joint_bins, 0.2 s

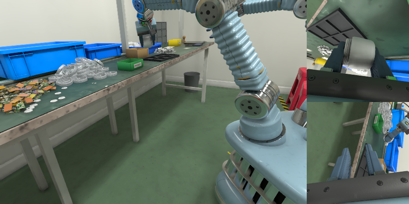R joints -49 34 -32 69 57 82 10, 480 148 890, -18 84 -52, 1 53 85, 32. L joints 27 8 -1 68 11 68 -41, 533 490 860, 60 -16 -78, 12 99 -11, 51. Torso joints 238. Camera -392 696 931, 89 -21 -40, -25 -97 -5

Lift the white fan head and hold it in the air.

130 142 135 126 158 118 114 86 136 128 130 126 145 142 95 120 128
